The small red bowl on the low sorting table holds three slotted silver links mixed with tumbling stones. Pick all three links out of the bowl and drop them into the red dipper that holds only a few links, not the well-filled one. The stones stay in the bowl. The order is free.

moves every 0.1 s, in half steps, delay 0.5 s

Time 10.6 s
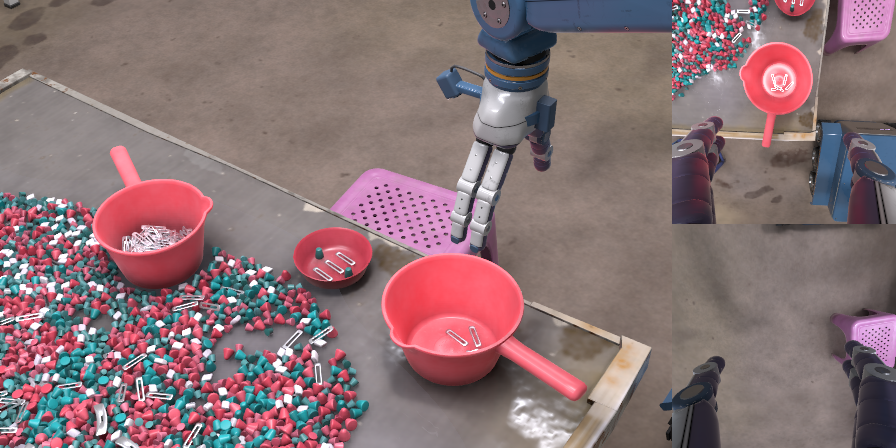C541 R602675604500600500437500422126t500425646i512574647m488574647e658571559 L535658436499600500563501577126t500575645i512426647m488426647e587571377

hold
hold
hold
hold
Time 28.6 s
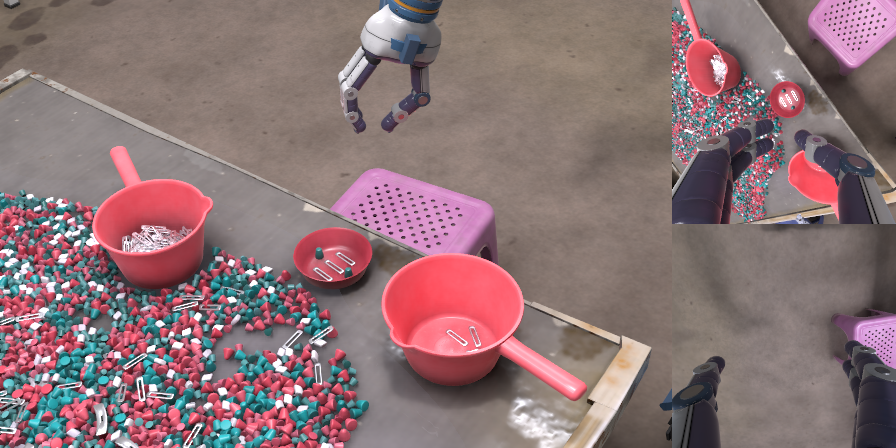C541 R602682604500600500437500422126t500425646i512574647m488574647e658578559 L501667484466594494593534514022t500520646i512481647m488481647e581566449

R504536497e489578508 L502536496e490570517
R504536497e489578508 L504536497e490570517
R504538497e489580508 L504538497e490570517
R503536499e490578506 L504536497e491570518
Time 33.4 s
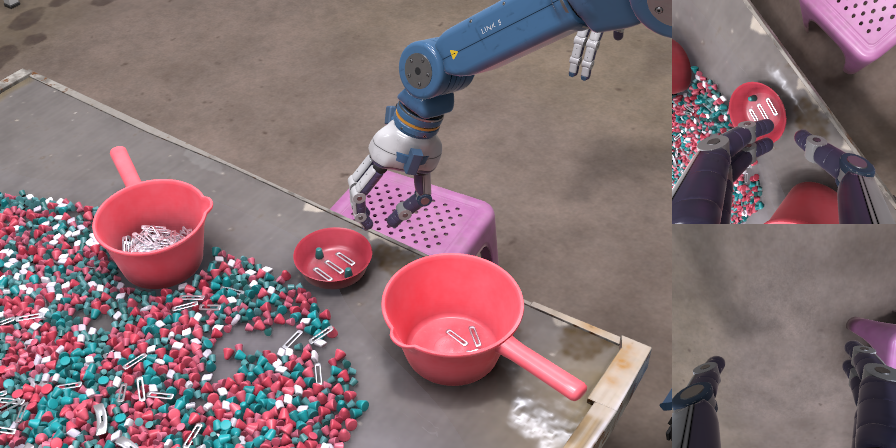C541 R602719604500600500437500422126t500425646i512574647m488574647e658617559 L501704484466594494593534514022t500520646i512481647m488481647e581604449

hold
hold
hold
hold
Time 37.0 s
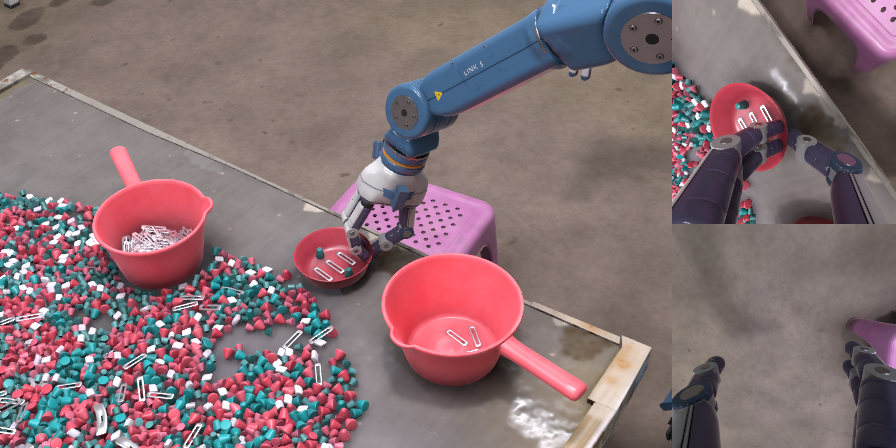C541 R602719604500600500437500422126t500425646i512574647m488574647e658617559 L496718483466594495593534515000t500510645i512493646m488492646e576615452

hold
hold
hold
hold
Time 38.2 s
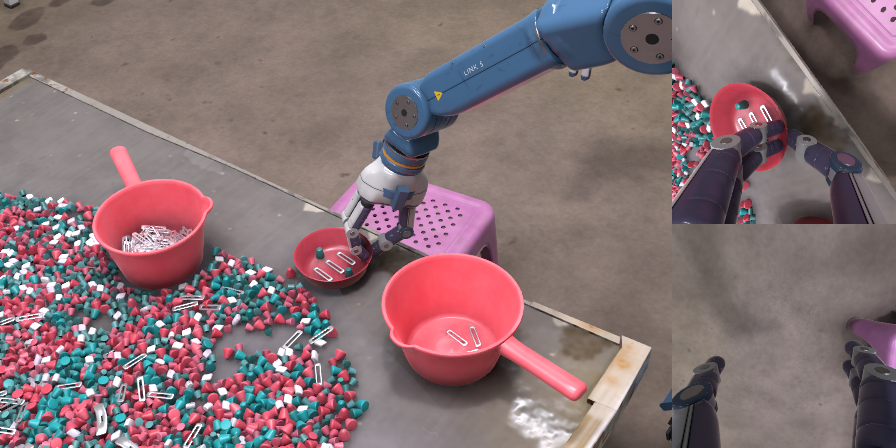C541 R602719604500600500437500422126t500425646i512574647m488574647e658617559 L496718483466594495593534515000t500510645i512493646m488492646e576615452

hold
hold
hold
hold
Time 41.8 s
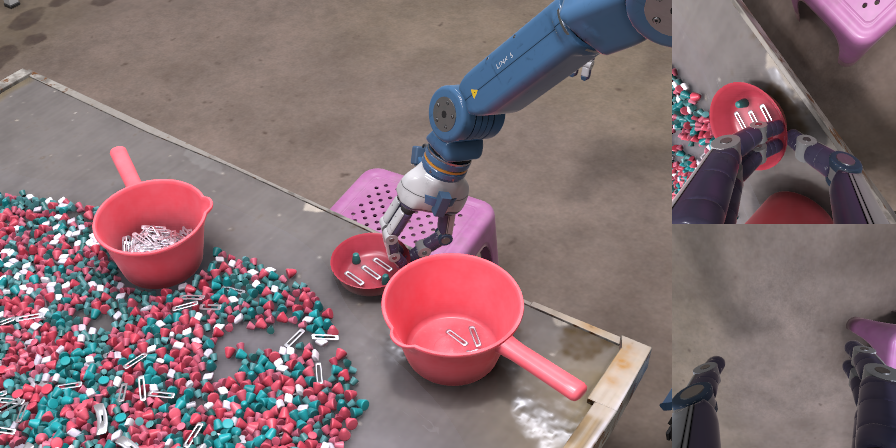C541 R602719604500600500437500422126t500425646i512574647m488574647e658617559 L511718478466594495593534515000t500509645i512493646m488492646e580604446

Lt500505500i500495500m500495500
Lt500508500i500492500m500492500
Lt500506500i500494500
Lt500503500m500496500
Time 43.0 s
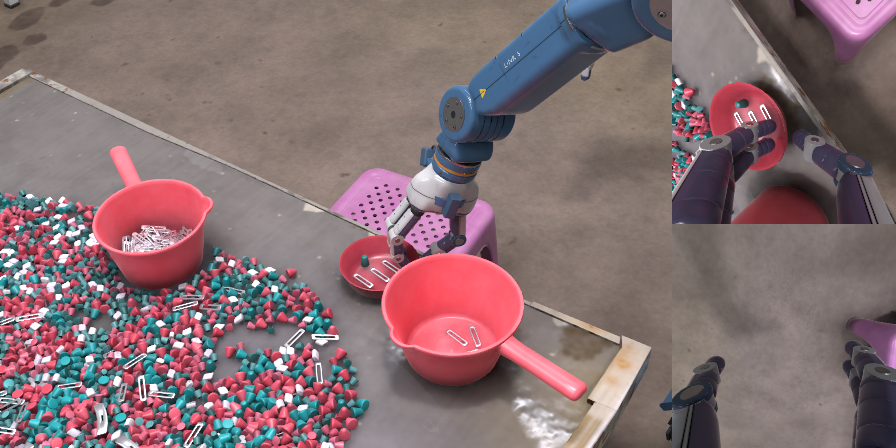C541 R602719604500600500437500422126t500425646i512574647m488574647e658617559 L512718478466594495593534515018t500518645i512483646m488483647e580603446

L505460498506478487500t500496500i500504500m500505500
L491466496508472484500t500496500i500504500m500505500
L475474492508468484500t500497500i500504500
L463480489509466482500t500495499i500503499m500504499
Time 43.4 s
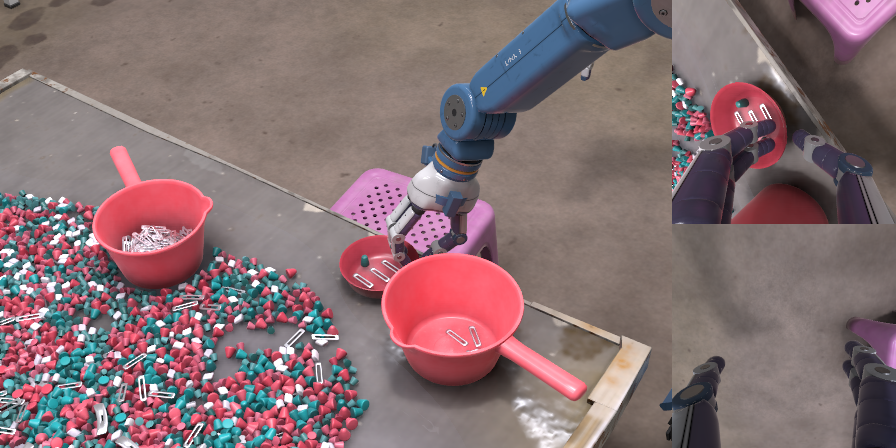C541 R602719604500600500437500422126t500425646i512574647m488574647e658617559 L513715478466594495593534516018t500518645i512483646m488483647e581602445

L457482488509466482500t500488495i500509497m500509496
L458484486509468482500t500498499i500501499m500502499
L462490486509468482500t500495498i500505499m500505499
L470494488508466484500t500506503i500497502m500496502
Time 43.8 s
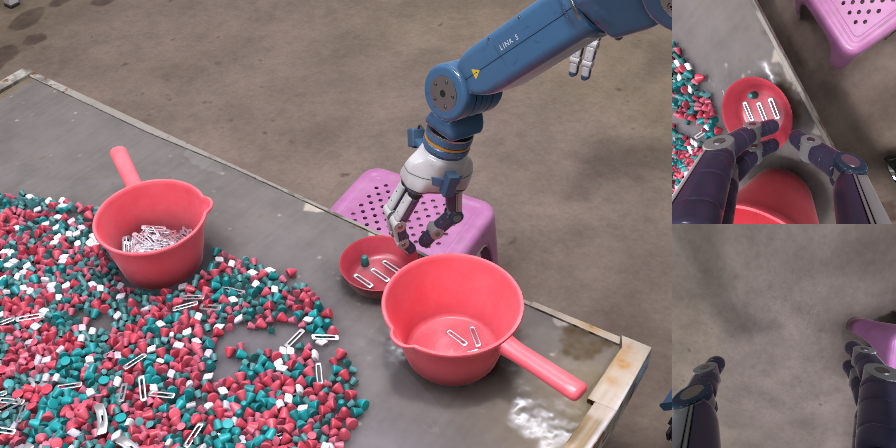C541 R602719604500600500437500422126t500425646i512574647m488574647e658617559 L510708477479598494590521538007t500512645i512488646m488489647e580602444

L482498491507470486500
L495498493504482491500
L503498495
L504496495500498500500
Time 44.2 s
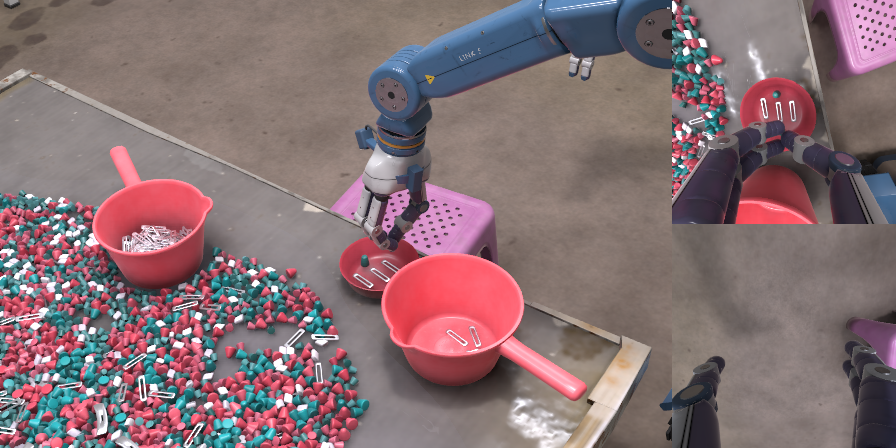C541 R602719604500600500437500422126t500425646i512574647m488574647e658617559 L502706475492600497582508557000t500506643i512492645m488493645e575612444

hold
hold
hold
L506498496
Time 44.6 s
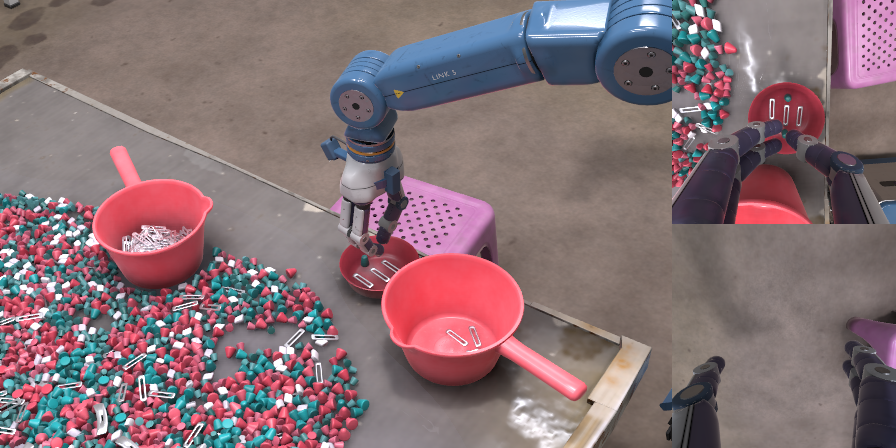C541 R602719604500600500437500422126t500425646i512574647m488574647e658617559 L499706475500600500573500568004t500511645i512490646m488490646e572619445

hold
L505498498
L505498498
hold
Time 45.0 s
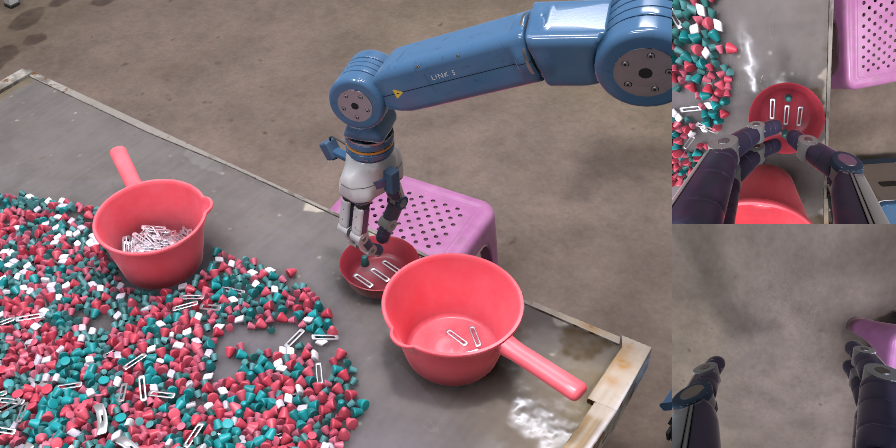C541 R602719604500600500437500422126t500425646i512574647m488574647e658617559 L499706475500600500573500569004t500511645i512490646m488490646e572619445

hold
hold
hold
hold
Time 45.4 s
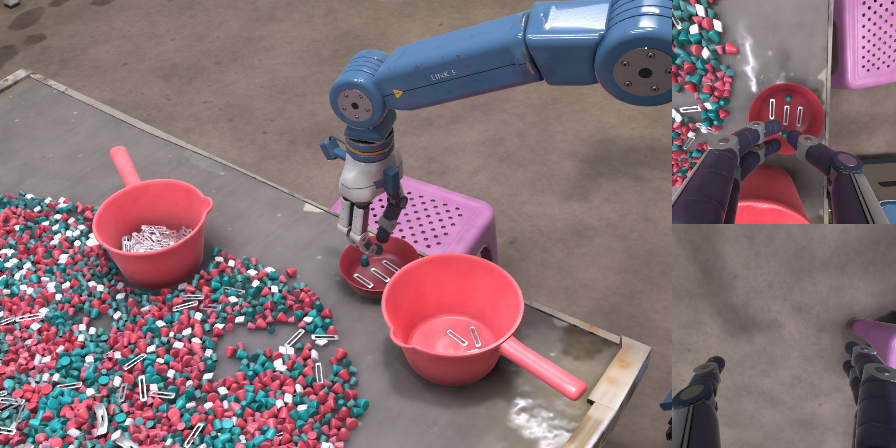C541 R602719604500600500437500422126t500425646i512574647m488574647e658617559 L499706475500600500573500569004t500511645i512490646m488490646e572620445

hold
L504516497500502500500
L502534496499504502500
L502546496499504502500
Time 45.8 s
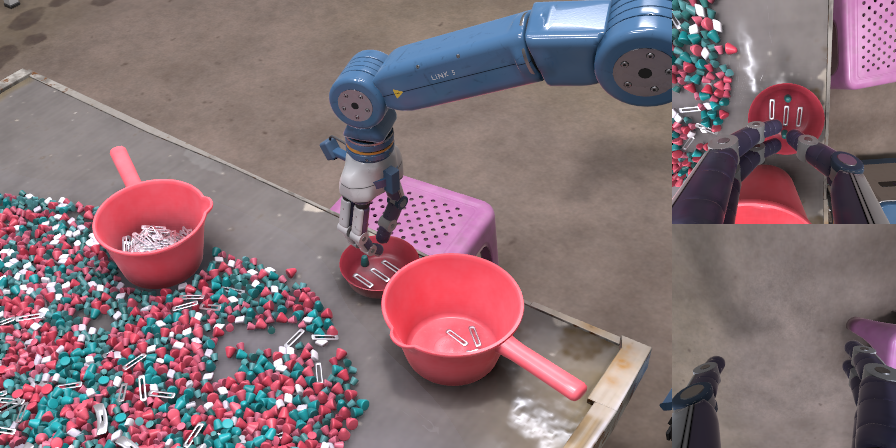C541 R602719604500600500437500422126t500425646i512574647m488574647e658617559 L499706475500600500573500569004t500511645i512490646m488490646e572620445

L504544495
L506540496
L506530496
L506520496
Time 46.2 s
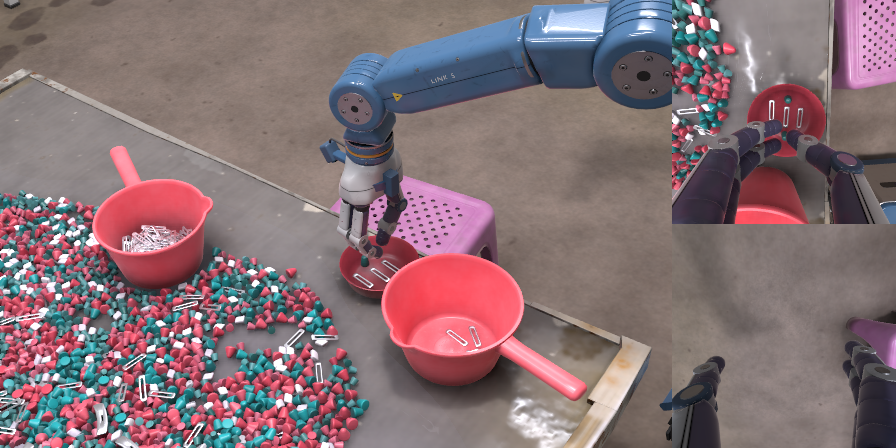C541 R602719604500600500437500422126t500425646i512574647m488574647e658617559 L499710475500600499574500567004t500511645i512490646m488490646e571622446

L506516496
L506510496
hold
Lt500502501
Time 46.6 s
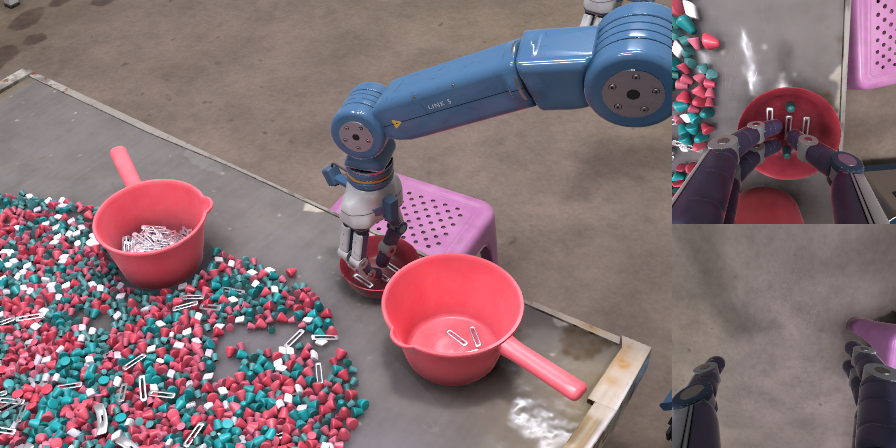C541 R602720604500600500437500422126t500425646i512574647m488574647e658617559 L499719475500600499574500567004t500511645i512490646m488490646e570628447

hold
hold
Lt500497501i500504501m500504501
hold
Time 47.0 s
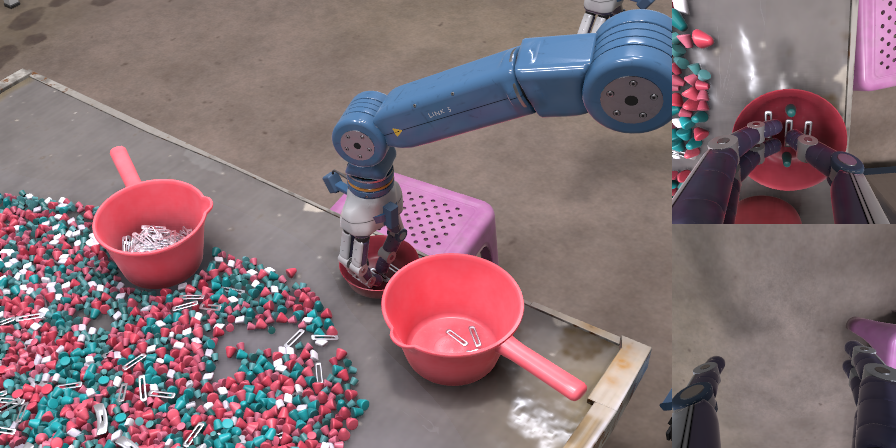C541 R602719604500600500437500422126t500425646i512574647m488574647e658617559 L498720475500600500574501567003t500510645i512490646m488490646e570629447

Lt500496500i500505500m500505500
Lt500495498i500505498m500504498
Lt500485492i500512494m500512494
Lt500477486i500518490m500518490
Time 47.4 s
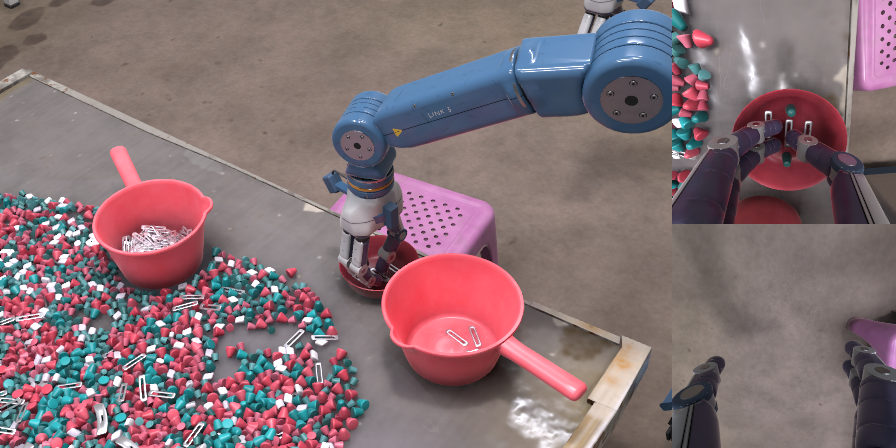C541 R602719604500600500437500422126t500425646i512574647m488574647e658617559 L498720475500600500574501567003t500510645i512490647m488491646e570629447

L507502495t500476484i500520489m500520489
L507494495t500476485
L507484495
L506470496
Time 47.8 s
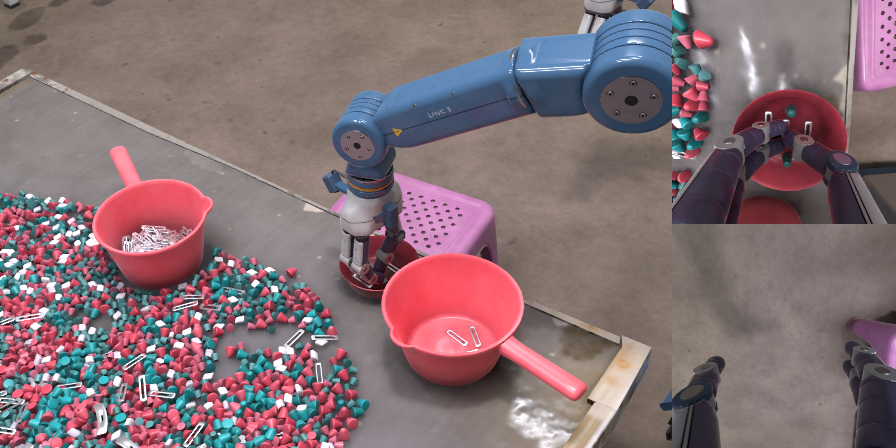C541 R602719604500600500437500422126t500425646i512574647m488574647e658617559 L498720475500600500574501567000t500505644i512496646m488496645e570630447

L508460497
L507452495
L507448495
L506454496
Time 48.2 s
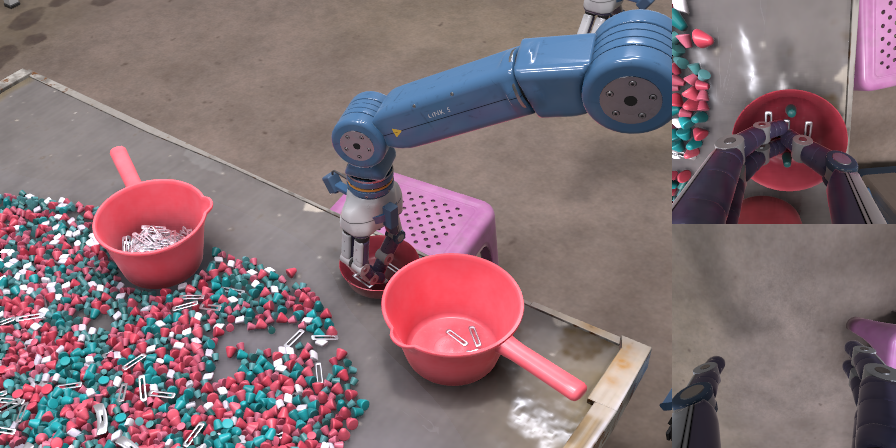C541 R602720604500600500437500422126t500425646i512574647m488574647e658617559 L498719475500600500574500567000t500505644i512496646m488496646e570629447

L506464496
L506480496
hold
hold
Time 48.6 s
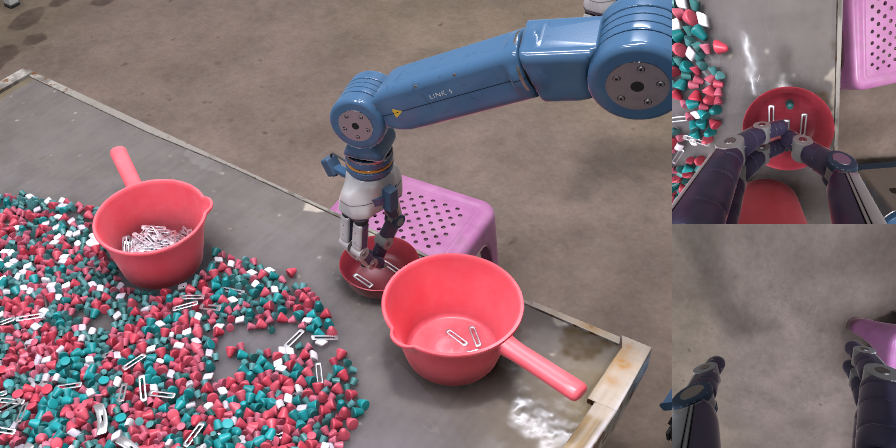C541 R602719604500600500437500422126t500425646i512574647m488574647e658617559 L499711475500600500574501567000t500505644i512496646m488496646e571623446

hold
hold
hold
hold
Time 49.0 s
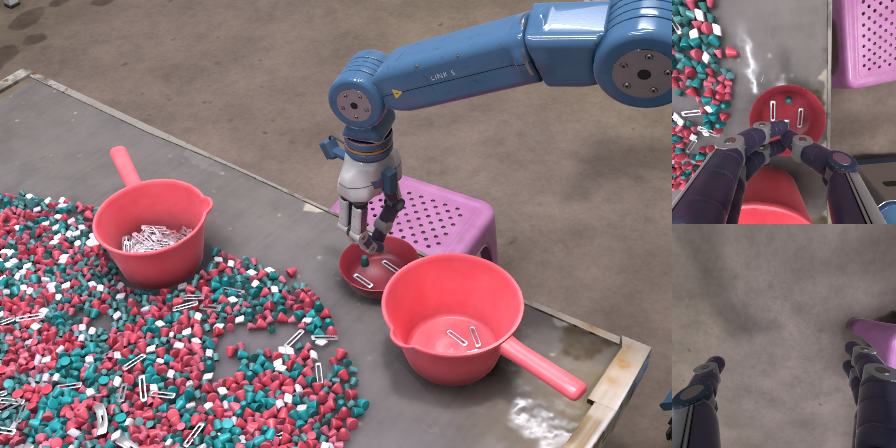C541 R602719604500600500437500422126t500425646i512574647m488574647e658617559 L499706475500600500574501567000t500505644i512496646m488496646e572620445

hold
hold
hold
hold
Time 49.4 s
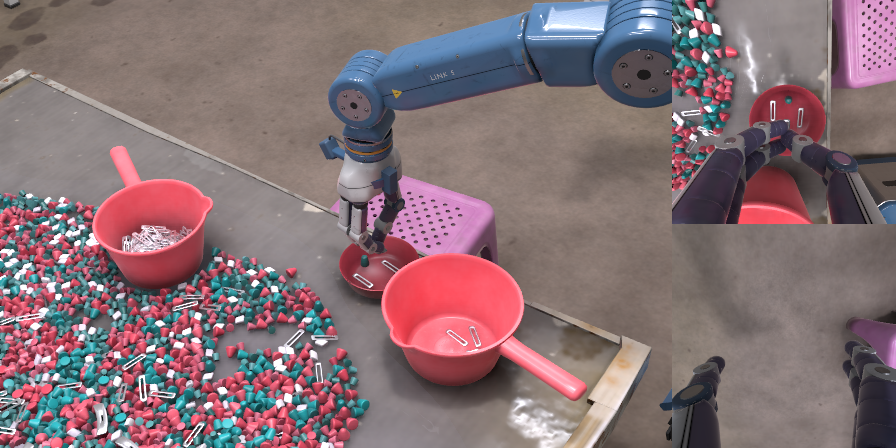C541 R602719604500600500437500422126t500425646i512574647m488574647e658617559 L499706475500600499574501567000t500505644i512496646m488496646e572620445

hold
hold
hold
hold
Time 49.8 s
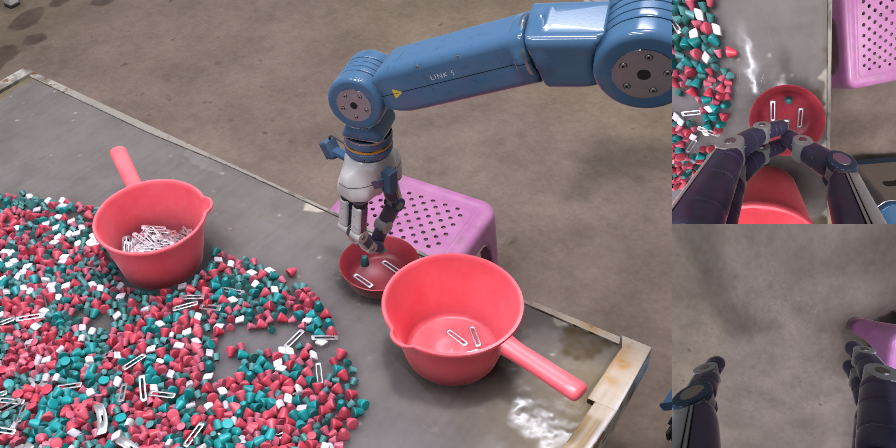C541 R602719604500600500437500422126t500425646i512574647m488574647e658617559 L499706475500600499574501567000t500505644i512496646m488496646e572620445

hold
hold
hold
hold
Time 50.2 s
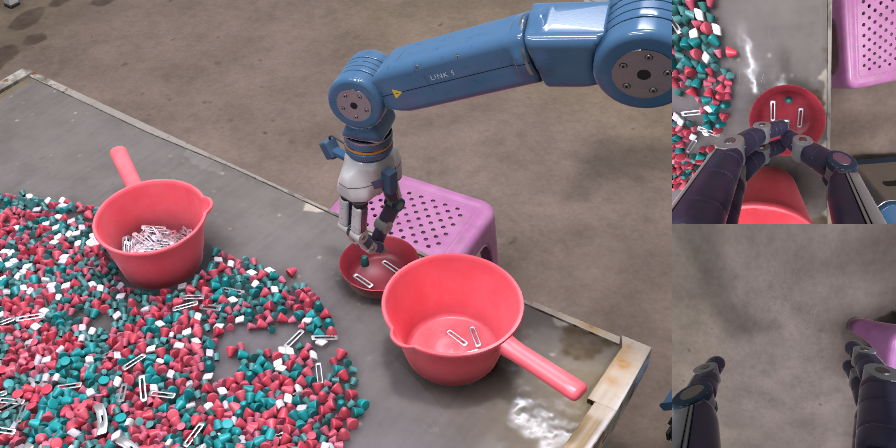C541 R602719604500600500437500422126t500425646i512574647m488574647e658617559 L499706475500600499574501567000t500505644i512496646m488496646e572620445

hold
hold
hold
hold
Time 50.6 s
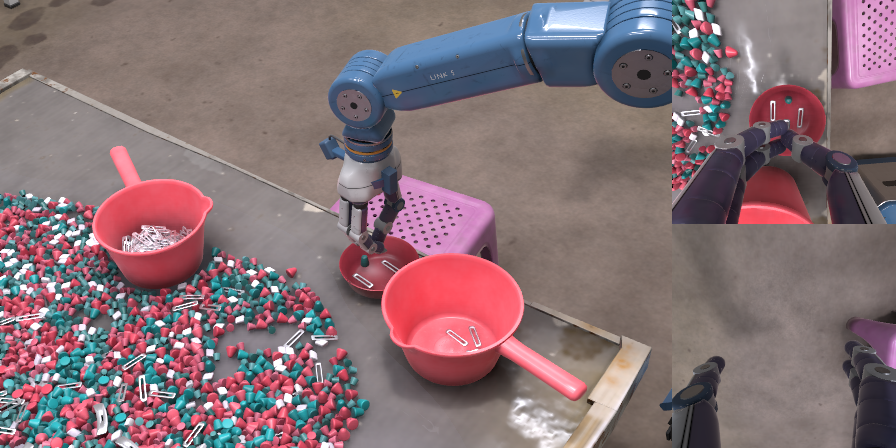C541 R602719604500600500437500422126t500425646i512574647m488574647e658617559 L499706475500600499574501567000t500505644i512496646m488496646e572620445

hold
hold
hold
hold
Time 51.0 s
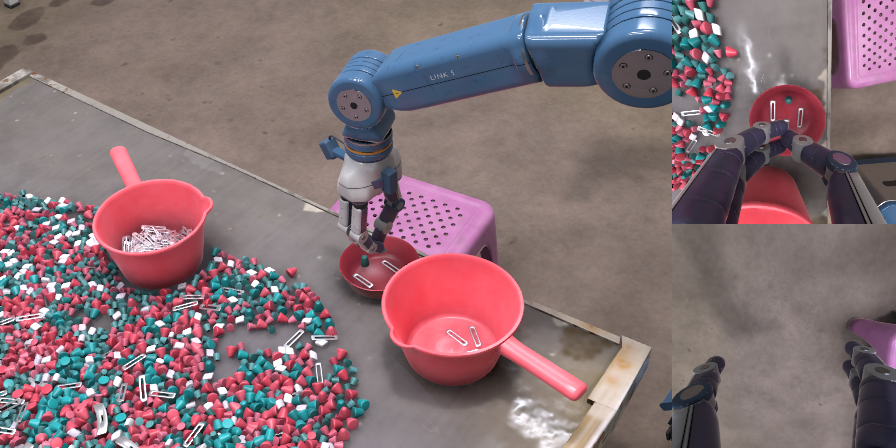C541 R602719604500600500437500422126t500425646i512574647m488574647e658617559 L499706475500600499574501567000t500505644i512496646m488496646e572620445

hold
hold
hold
hold
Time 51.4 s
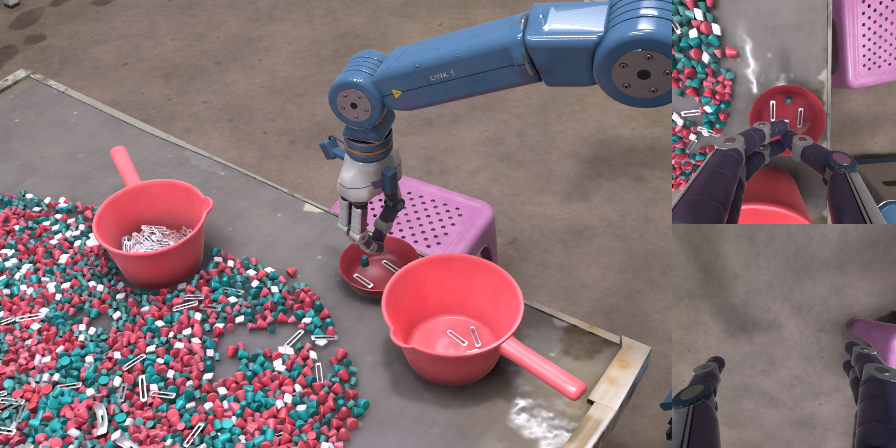C541 R602719604500600500437500422126t500425646i512574647m488574647e658617559 L499706475500600499574501567000t500505644i512496646m488496646e572620445

hold
hold
hold
hold
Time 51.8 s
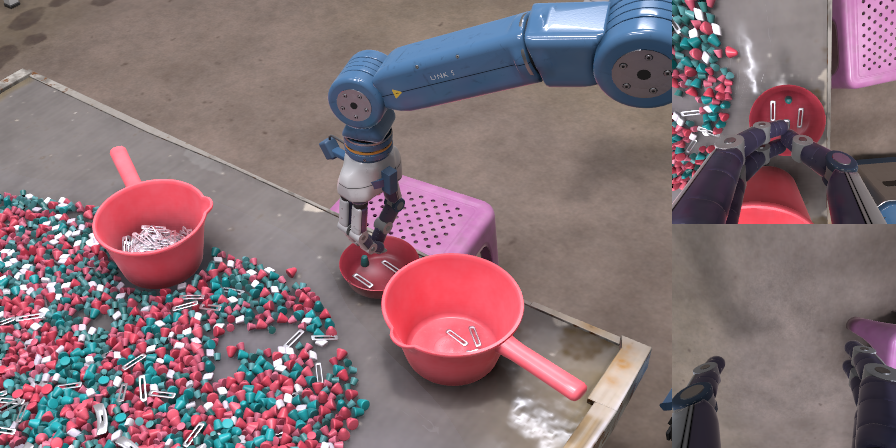C541 R602719604500600500437500422126t500425646i512574647m488574647e658617559 L499706475500600499574501567000t500505644i512496646m488496646e572620445

hold
hold
hold
hold
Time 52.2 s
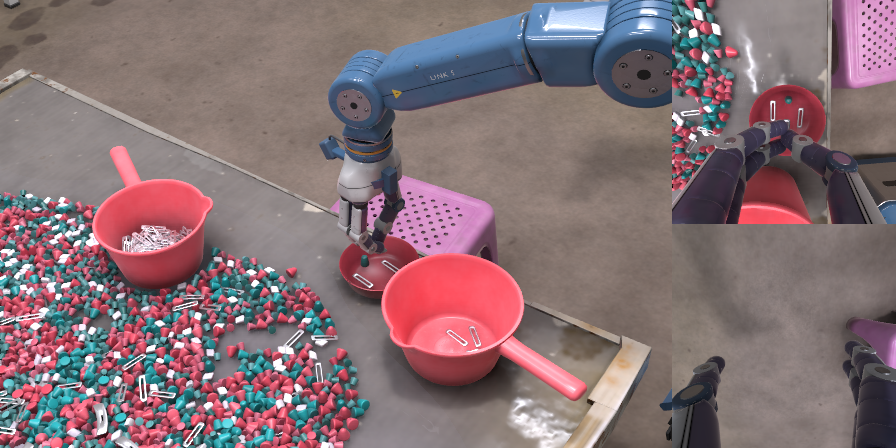C541 R602719604500600500437500422126t500425646i512574647m488574647e658617559 L499706475500600499574501567000t500505644i512496646m488496646e572620445

hold
hold
hold
L511480487
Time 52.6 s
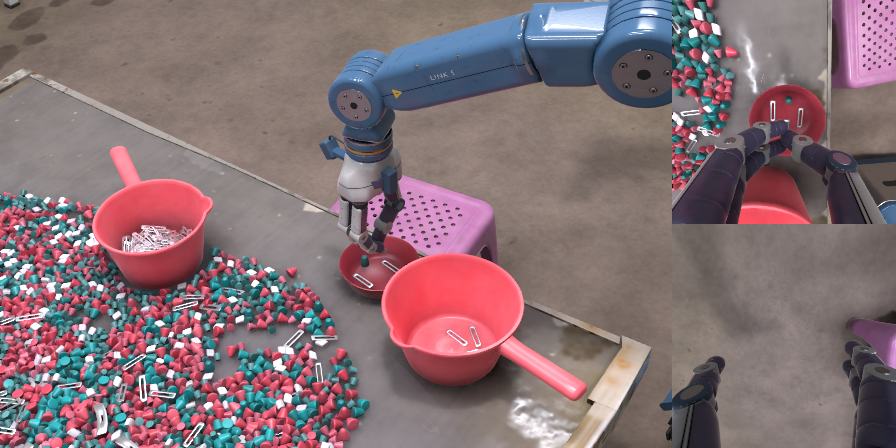C541 R602719604500600500437500422126t500425646i512574647m488574647e658617559 L499706475500600499574501567000t500505644i512496646m488496646e572620445

L518460476
L528442456
L538438440
L548448423
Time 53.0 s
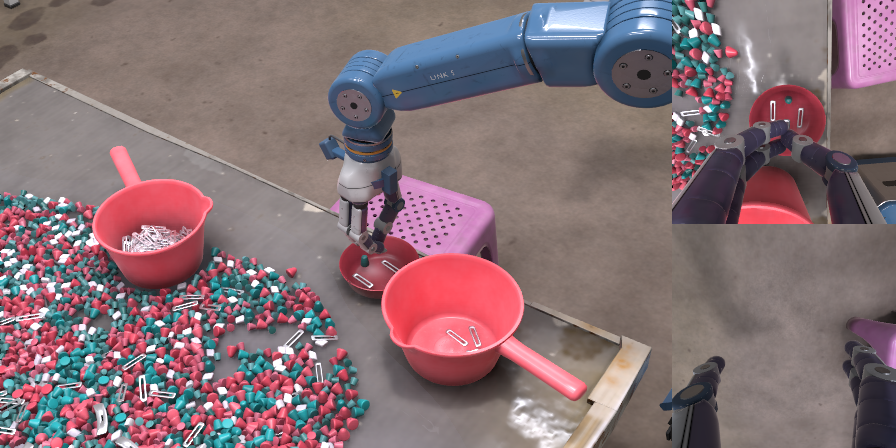C541 R602719604500600500437500422126t500425646i512574647m488574647e658617559 L499706475500600499574501567000t500505644i512496646m488496646e572620445

L557464410
L562494403501498498500
L560524409
L548548428
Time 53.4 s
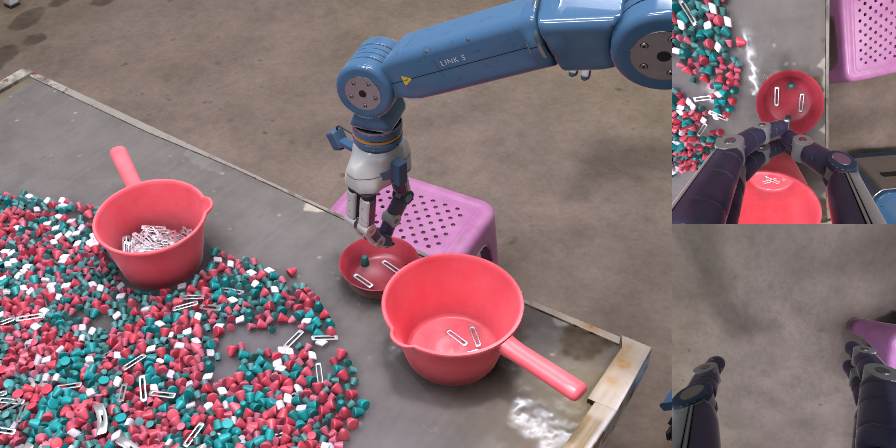C541 R602720604500600500437500422126t500425646i512574647m488574647e658617559 L503696467499600500574501567000t500505644i512496646m488496646e575607436

L536562444i500519490m500519490
L522558464t500482490i500513493m500513493
L514544480t500496497i500502498m500502498
L509520491t500505501i500495500m500495500
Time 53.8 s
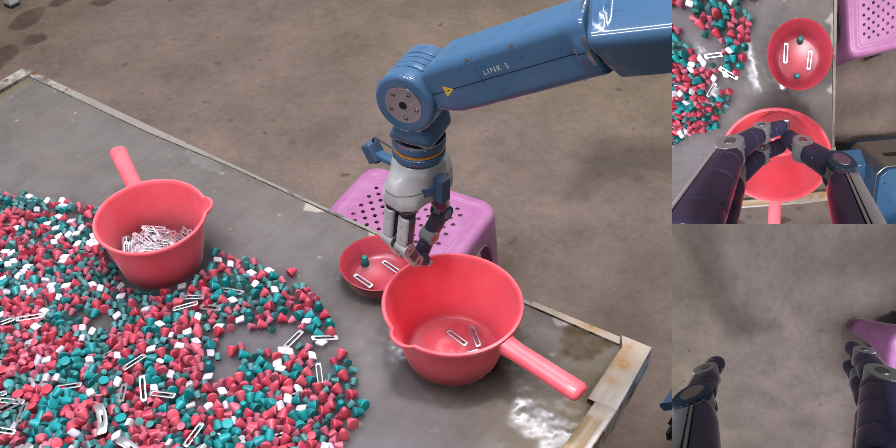C541 R602719604500600500437500422126t500425646i512574647m488574647e658617559 L515694450499600501574500567000t500505644i512496646m488496646e581599411

Lt500507502i500493501m500493501
L504498495t500507502
Lt500504501i500497501m500497501
Lt500501500
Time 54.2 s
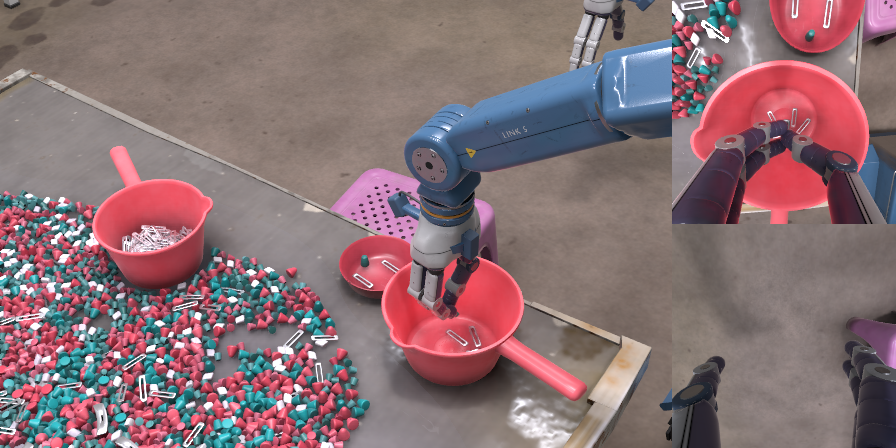C541 R602719604500600500437500422126t500425646i512574647m488574647e658617559 L520706442500600501574500567000t500505644i512496646m488496646e580604402

hold
hold
L504496495
hold
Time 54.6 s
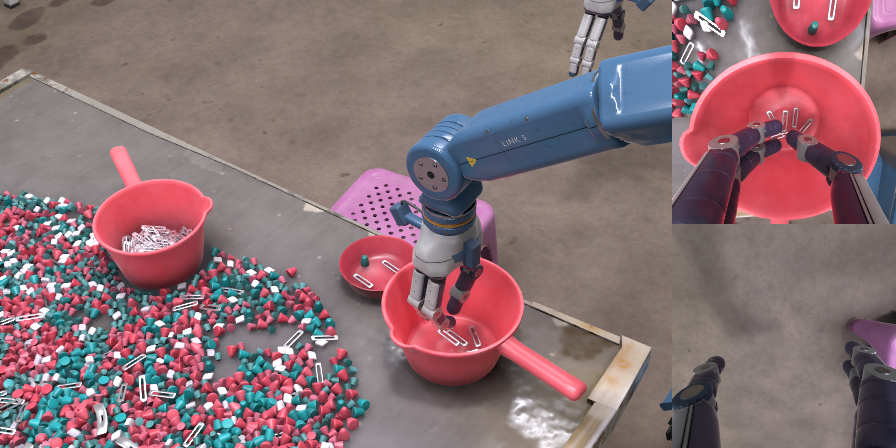C541 R602719604500600500437500422126t500425646i512574647m488574647e658617559 L520707442500600500574500567005t500512646i512490646m488490646e579605402

hold
hold
hold
hold
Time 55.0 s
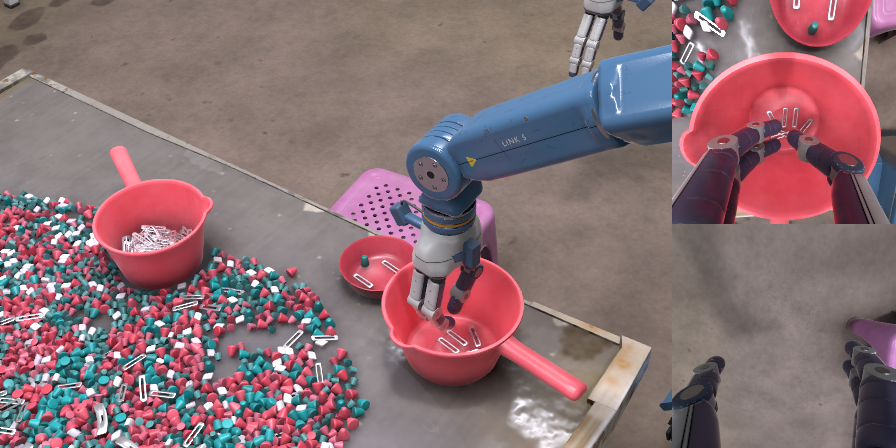C541 R602719604500600500437500422126t500425646i512574647m488574647e658617559 L520707442500600500574500567005t500512645i512489647m488489647e579605402

hold
hold
L502478501
L497456510500502500500
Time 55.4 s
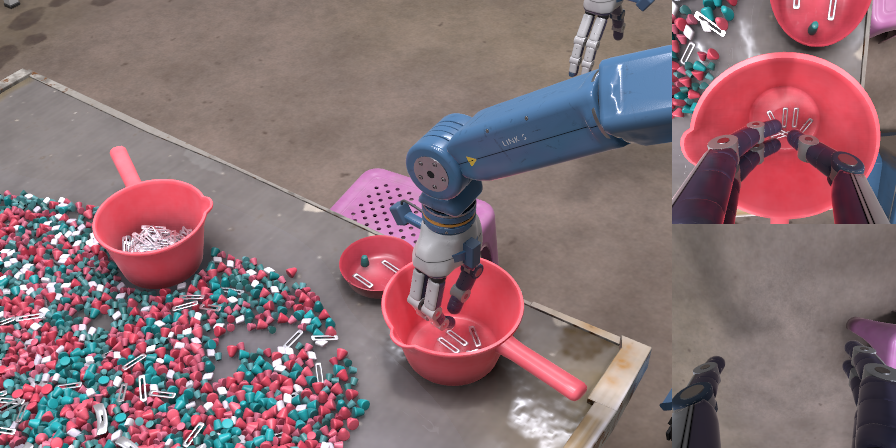C541 R602719604500600500437500422126t500425646i512574647m488574647e658617559 L520707442500600500574500567005t500512645i512489647m488489647e579605402

L488440530
L478440550
L467452573
L462474588
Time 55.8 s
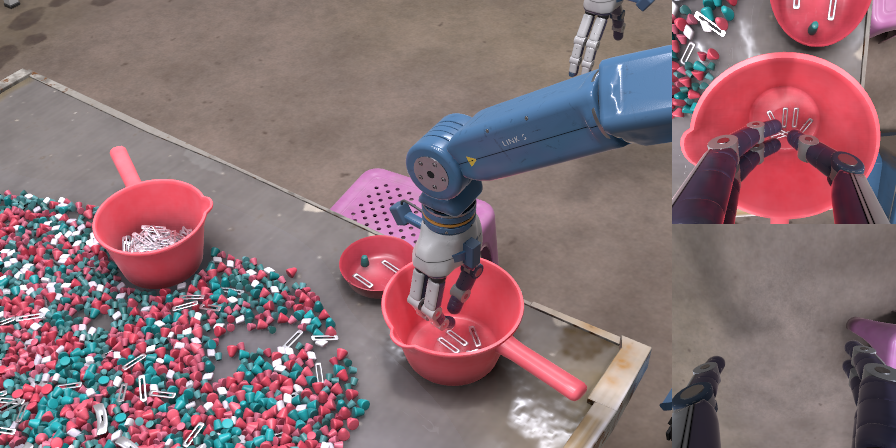C541 R602720604500600500437500422126t500425646i512574647m488574647e658617559 L520706442500600500574500567005t500512645i512489647m488489647e580604402

L458502595
L460524592
L469542578
L478550558502500501500
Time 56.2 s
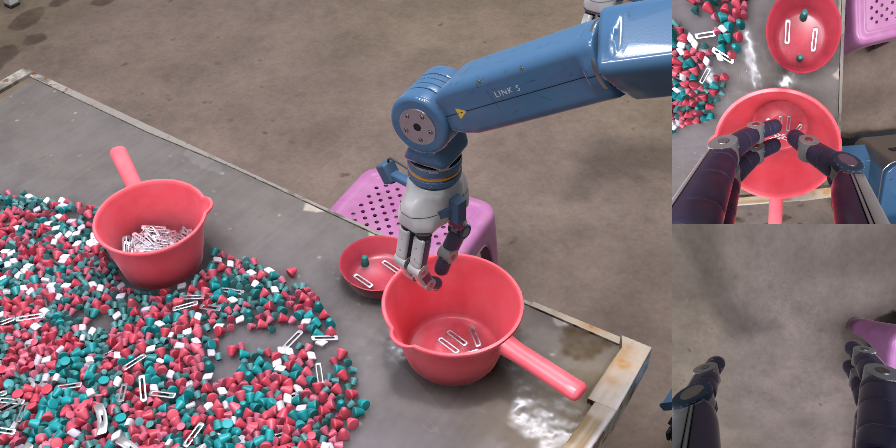C541 R602719604500600500437500422126t500425646i512574647m488574647e658617559 L513693455500600500575500567005t500512645i512489647m488489647e580599416

L486548538
L494536517
L500520504
hold
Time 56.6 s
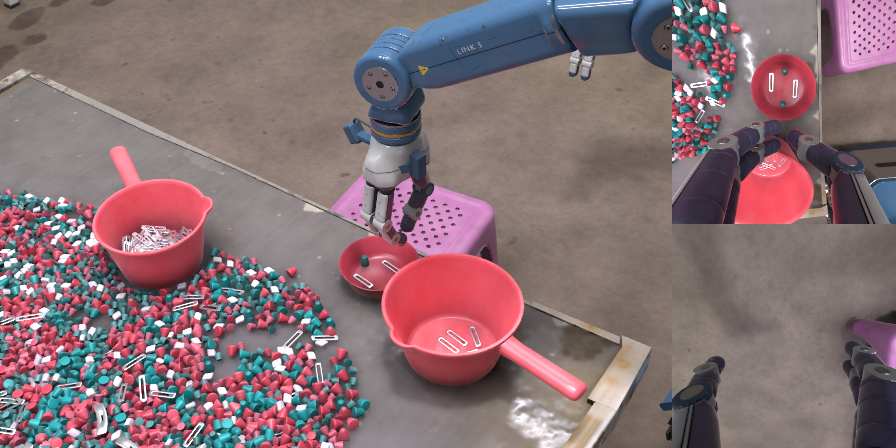C541 R602720604500600500437500422126t500425646i512574647m488574647e658617559 L506698472501600499575500566005t500512645i512489647m488489647e576608439

hold
hold
hold
hold
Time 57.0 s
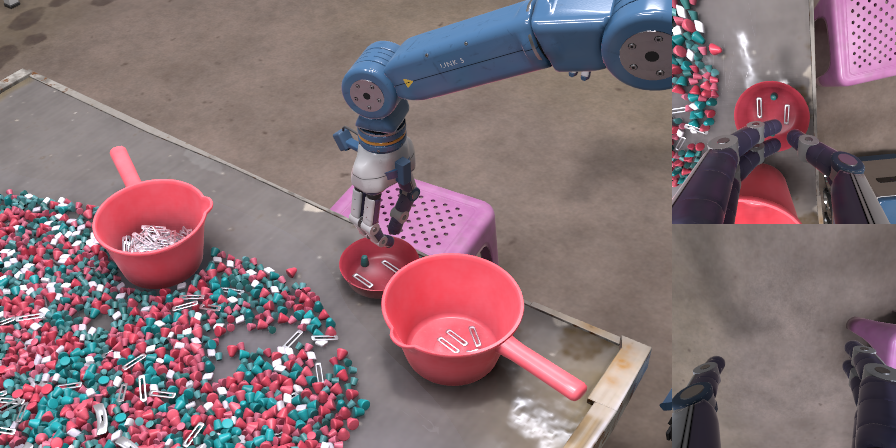C541 R602719604500600500437500422126t500425646i512574647m488574647e658617559 L503706478500600500575500566005t500512645i512489647m488489647e574616446

L502498496
hold
hold
hold
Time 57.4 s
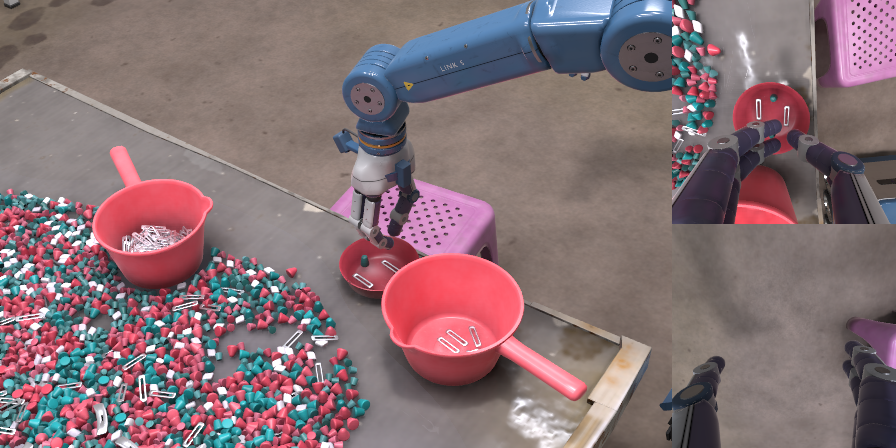C541 R602719604500600500437500422126t500425646i512574647m488574647e658617559 L503706478500600500575500566005t500512645i512489647m488489647e574616446

hold
hold
hold
hold
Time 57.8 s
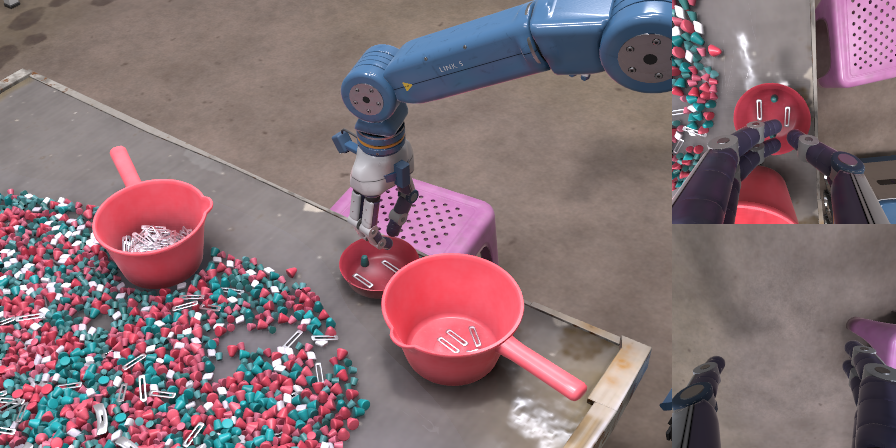C541 R602720604500600500437500422126t500425646i512574647m488574647e658617559 L503706478500600500575500566005t500512645i512489647m488489647e573617446

hold
hold
hold
hold
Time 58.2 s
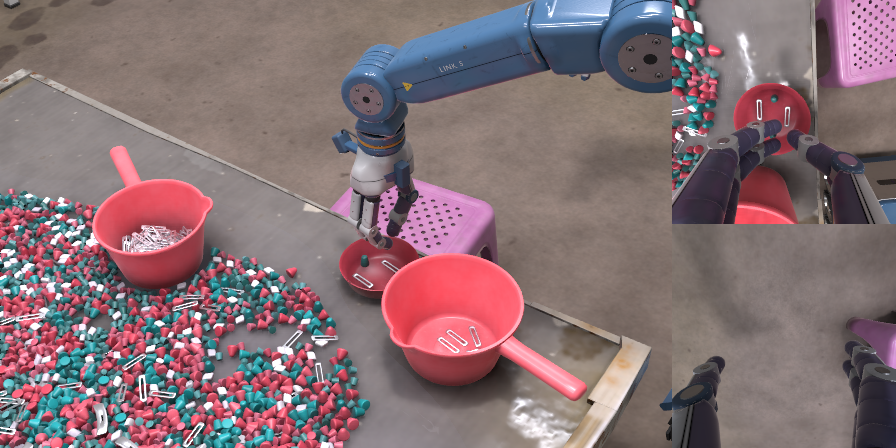C541 R602719604500600500437500422126t500425646i512574647m488574647e658617559 L503706478500600500575500566005t500512645i512489647m488489647e573617446

hold
hold
hold
hold
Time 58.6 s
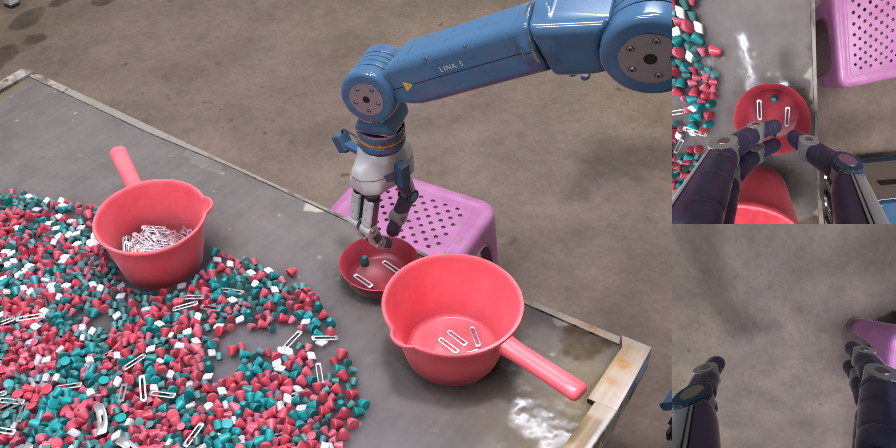C541 R602719604500600500437500422126t500425646i512574647m488574647e658617559 L503706478500600500575500566005t500512645i512489647m488489647e573617446

hold
hold
hold
hold
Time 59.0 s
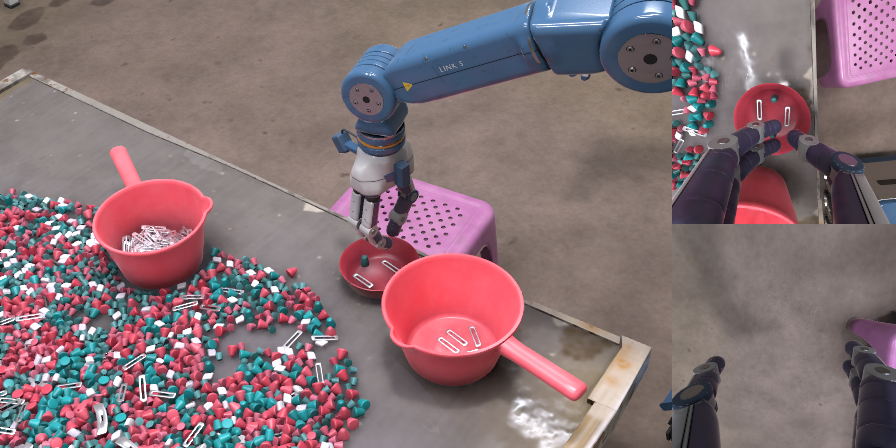C541 R602719604500600500437500422126t500425646i512574647m488574647e658617559 L503706478500600500575500566005t500512645i512489647m488489647e573617446

hold
hold
hold
hold
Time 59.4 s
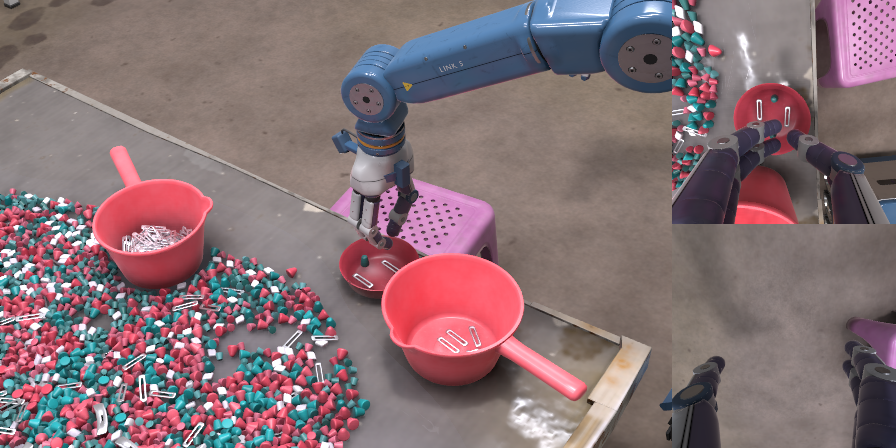C541 R602719604500600500437500422126t500425646i512574647m488574647e658617559 L503706478500600500575500566005t500512645i512489647m488489647e573617446

hold
hold
hold
hold
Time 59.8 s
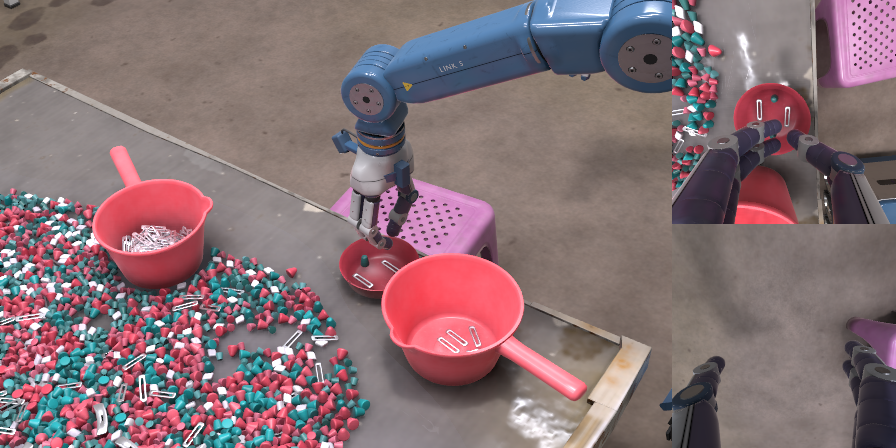C541 R602719604500600500437500422126t500425646i512574647m488574647e658617559 L503706478500600500575500566005t500512645i512489647m488489647e573617446

hold
hold
hold
hold
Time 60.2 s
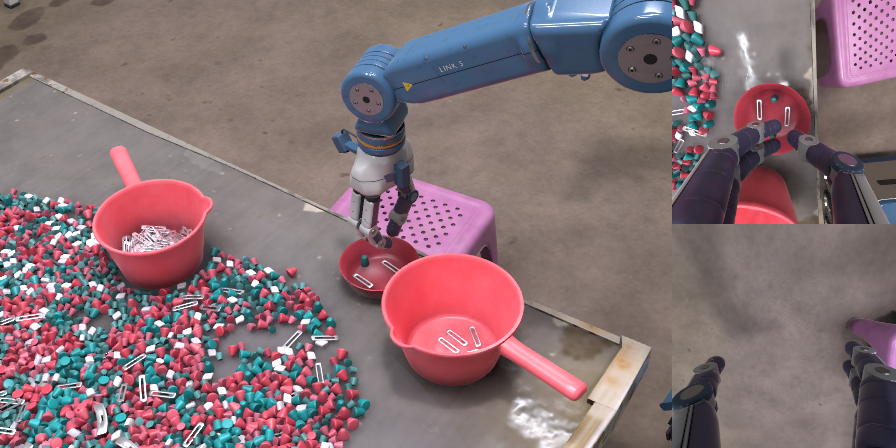C541 R602719604500600500437500422126t500425646i512574647m488574647e658617559 L503706478500600500575500566005t500512645i512489647m488489647e573617446

hold
hold
hold
hold
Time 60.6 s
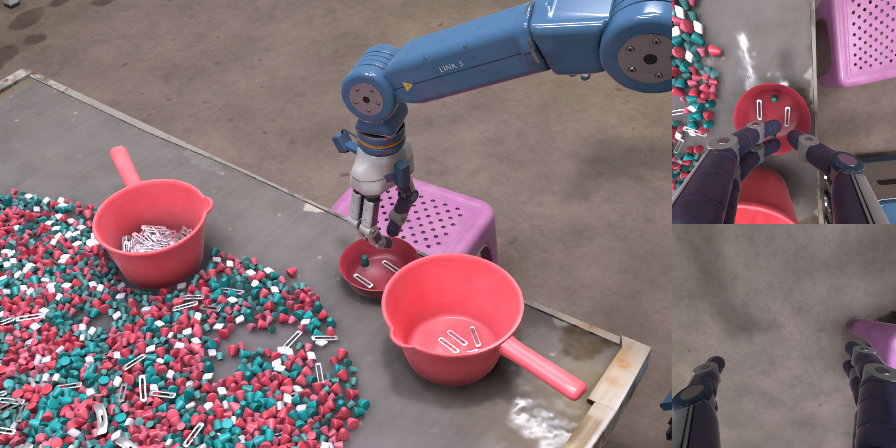C541 R602719604500600500437500422126t500425646i512574647m488574647e658617559 L503706478500600500575500566005t500512645i512489647m488489647e573617446

hold
hold
hold
hold
